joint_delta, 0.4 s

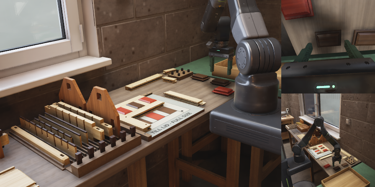R joints 36 46 92 1 42 -126, 407 -335 873, 0 1 -100, 100 -1 0, 85. Torso joints 484. Base. Camera -434 1043 1359, 67 -66 -35, -71 -70 -6

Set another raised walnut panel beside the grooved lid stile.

R505503493496502498500
